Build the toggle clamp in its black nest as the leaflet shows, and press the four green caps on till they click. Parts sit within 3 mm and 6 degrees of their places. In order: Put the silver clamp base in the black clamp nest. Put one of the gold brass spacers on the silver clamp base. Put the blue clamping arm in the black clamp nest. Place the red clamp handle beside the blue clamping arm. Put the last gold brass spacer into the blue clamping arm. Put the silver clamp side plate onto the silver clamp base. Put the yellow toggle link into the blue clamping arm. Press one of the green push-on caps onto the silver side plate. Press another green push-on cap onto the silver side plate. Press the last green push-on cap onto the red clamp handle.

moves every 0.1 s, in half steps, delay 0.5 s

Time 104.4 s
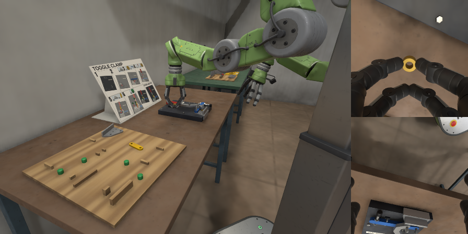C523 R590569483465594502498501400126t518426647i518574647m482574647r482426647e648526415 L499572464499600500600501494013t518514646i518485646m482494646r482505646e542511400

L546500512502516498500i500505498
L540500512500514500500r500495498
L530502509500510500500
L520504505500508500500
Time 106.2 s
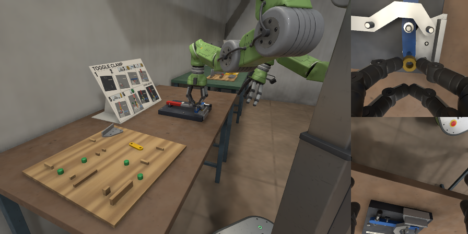C523 R590569483465594502498501400126t518426647i518574647m482574647r482426647e648526415 L524574475500600501593501464014t518515646i518485646m482494646r482506646e547512401

L502502498
L502504498
L500506498
L500504498
L500504498
L500504498
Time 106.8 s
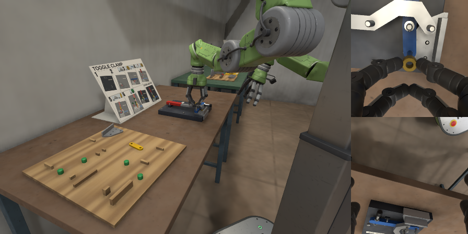C523 R590569483465594502498501400126t518426647i518574647m482574647r482426647e648526415 L524575475500600501593501464014t518515646i518485646m482494646r482506646e547512401

L500504498
L502504498
hold
L502502498
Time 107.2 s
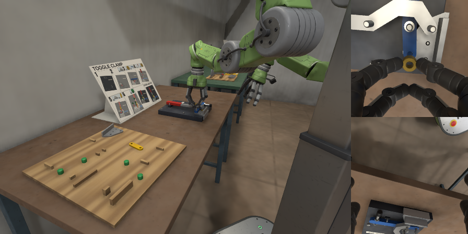C523 R590569483465594502498501400126t518426647i518574647m482574647r482426647e648526415 L524576475500600501593501464014t518515646i518485646m482494646r482506646e547512401

L500504498
L500506498
L500506498
L502508498
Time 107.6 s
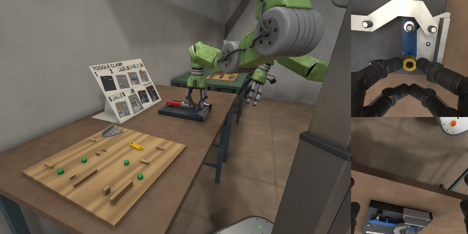C523 R590569483465594502498501400126t518426647i518574647m482574647r482426647e648526415 L524577475500600500593501464014t518515646i518485646m482494646r482506646e547513401

L502508498
L502506498
L500506498
L500506496
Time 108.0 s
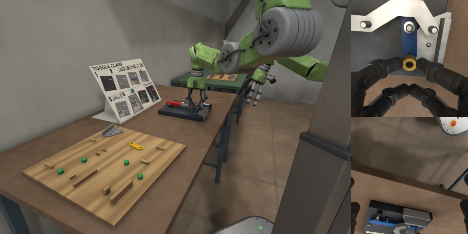C523 R590569483465594502498501400126t518426647i518574647m482574647r482426647e648526415 L524578475500600501593501464014t518515646i518485646m482494646r482506646e547513401

L500506496
L502508498
L502508498
Lt500495498m500505498
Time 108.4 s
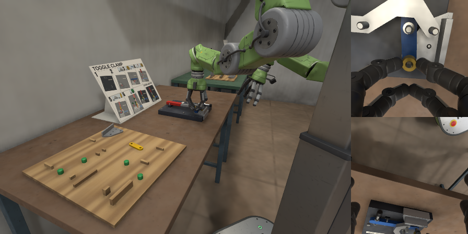C523 R590569483465594502498501400126t518426647i518574647m482574647r482426647e648526415 L524580475500600500593501464014t518514646i518484646m482494646r482506646e547514401

L500502496
L500504498
hold
hold
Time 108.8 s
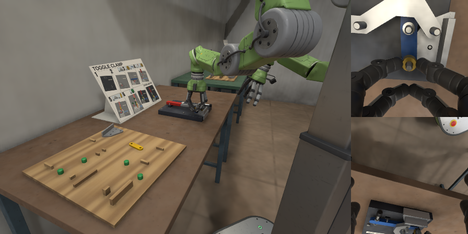C523 R590569483465594502498501400126t518426647i518574647m482574647r482426647e648526415 L524582475500600500593501464014t518514646i518484646m482494646r482506646e547514401

hold
Lt500498499i500503499m500503499r500497499
Lt500499500i500501500m500501500r500499500
Lt500501500i500499500m500499500r500501500
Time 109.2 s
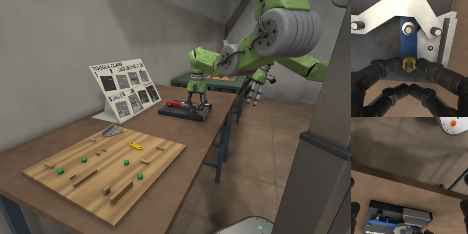C523 R590569483465594502498501400126t518426647i518574647m482574647r482426647e648526415 L524583475500600500593501464014t518514646i518484646m482494646r482506646e547515401

Lt500502500i500498500m500498500r500502500
Lt500502500i500497500m500497500r500503500
Lt500503500i500497500m500497500r500503500
Lt500504500i500496500m500490500r500509500
Lt500502500i500499500r500510500
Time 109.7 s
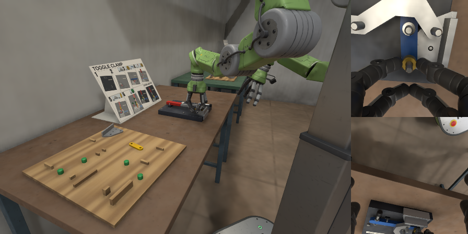C523 R590569483465594502498501400126t518426647i518574647m482574647r482426647e648526415 L524582475500600501593501464015t518515646i518484647m482493646r482507646e547515401

Li500501500m500492500
hold
L500496498i500501500
L500492498r500501500
L500486498
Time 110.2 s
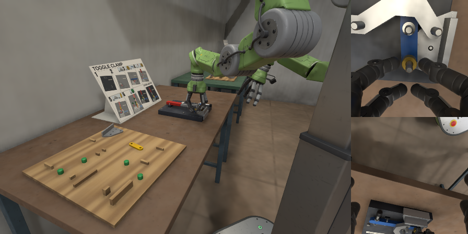C523 R590569483465594502498501400126t518426647i518574647m482574647r482426647e648526415 L524583475500600501593501464024t518519646i518479647m482486646r482513646e547515401

L500478498
L498470496
L496464494
L482468489
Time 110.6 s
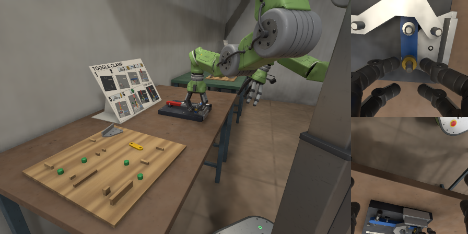C523 R590569483465594502498501400126t518426647i518574647m482574647r482426647e648526415 L524582475500600501593501464022t518519646i518481647m482481646r482519646e547515401

L465476482498498500500
L447486478
L437492473500498500500
L429496473500496502500
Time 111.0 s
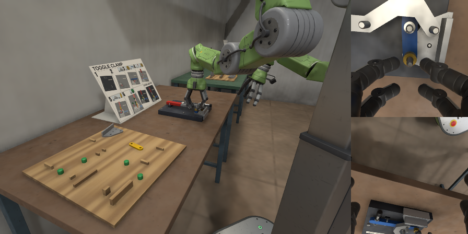C523 R590569483465594502498501400126t518426647i518574647m482574647r482426647e648526415 L523578475500600501593501464023t518519646i518481647m482481646r482519647e547513401

L425498469500496502500
L421500466
L420500464500498500500
L419500466500496502500
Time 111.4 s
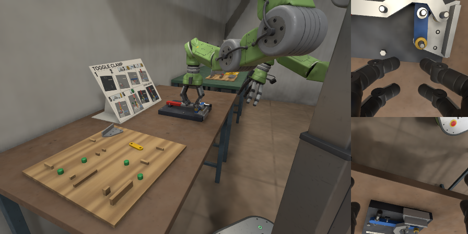C523 R590569483465594502498501400126t518426647i518574647m482574647r482426647e648526415 L517573472500600500594500465023t518519646i518481647m482481646r482519647e546511400

L419498466500496502500
L420496464
L418494464500496502500
L420498464
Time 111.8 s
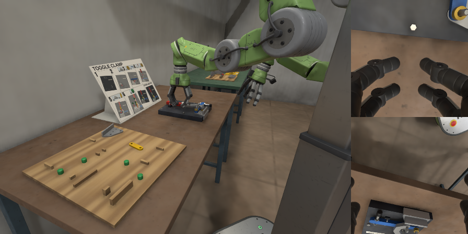C523 R590569483465594502498501400126t518426647i518574647m482574647r482426647e648526415 L501573466500600500594500467023t518519646i518481647m482481646r482519647e542511400

L422498464500496502500
L422498464
L422498462500498502500
L422498462500496502500
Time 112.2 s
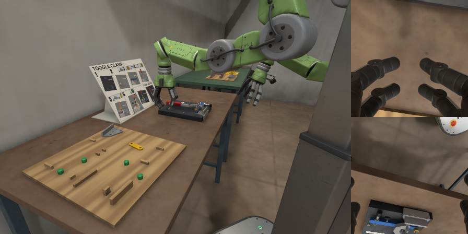C523 R590569483465594502498501400126t518426647i518574647m482574647r482426647e648526415 L483573459500600501595500469023t518519646i518481647m482481646r482519647e536511402

L422498462
L424498461500498502500
L424496461500498502500
L426496463500496502500
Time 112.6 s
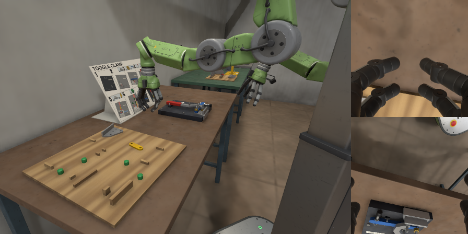C523 R590569483465594502498501400126t518426647i518574647m482574647r482426647e648526415 L466573452500600500596500471023t518519646i518481647m482481646r482519647e527511404

L432498465
L439504469500498502500
L447508474
L457514478500498504500
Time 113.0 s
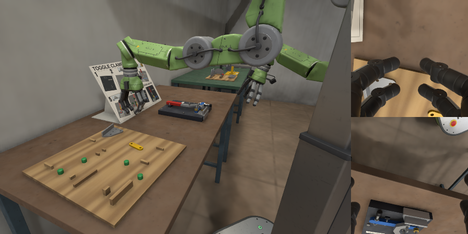C523 R590569483465594502498501400126t518426647i518574647m482574647r482426647e648526415 L449573444500600500596500473023t518519646i518481647m482481646r482519647e517509406

L467520482
L479526487500498502500
L490526494
L498522498
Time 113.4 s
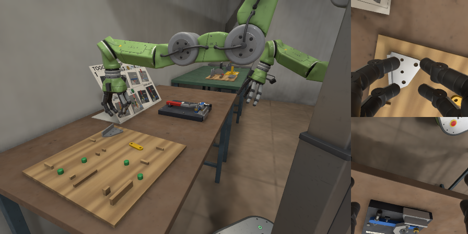C523 R590569483465594502498501400126t518426647i518574647m482574647r482426647e648526414 L434573437500600500597500475022t518519646i518481647m482481646r482519647e505506406

L500514500
L502508500
hold
hold
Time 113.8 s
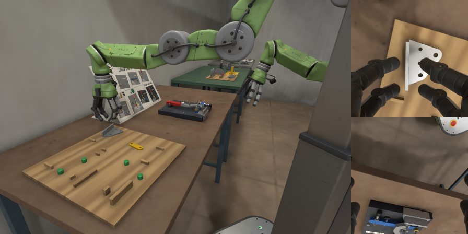C523 R590569483465594502498501400126t518426647i518574647m482574647r482426647e648526414 L426577433500600500597500476022t518519646i518481647m482481646r482519647e499506406

hold
hold
hold
L506498500
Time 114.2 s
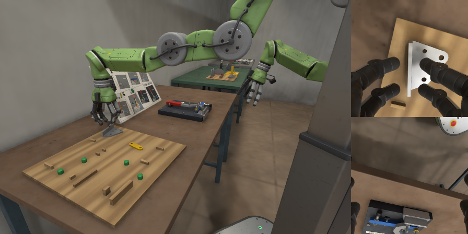C523 R590569483465594502498501400126t518426647i518574647m482574647r482426647e648526414 L425581433499600500597501477022t518519646i518481647m482481646r482519647e498507406

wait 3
Lt500496500i500504500m500504500r500496500
L502502500t500497499i500505499m500504499r500495499
L502506500t500499500i500502500m500501500r500498500
L504510500t500499500i500502500m500501500r500498500
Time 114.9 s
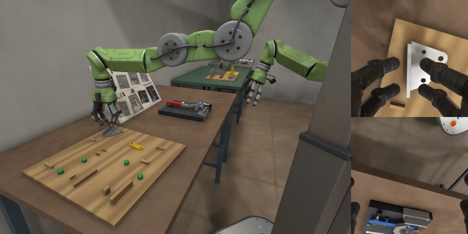C523 R590569483465594502498501400126t518426647i518574647m482574647r482426647e648526414 L426582433499600500597501477022t518519646i518481647m482481646r482519647e498507406

L504512500t500495499i500506498m500506498r500494498
L504514500t501500500i500501500m500500501r500499500
L504514500t500497499i500506498m500505499r500495498
L502516500t500502501i500497501m500498501r500503501
L502514500m500499501
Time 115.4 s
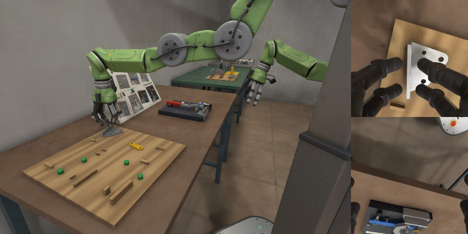C523 R590569483465594502498501400126t518426647i518574647m482574647r482426647e648526414 L426583433499600500597501477016t518517646i518484646m482483646r482516646e498508406

L502510498
L504506498
L502502498
L502500500
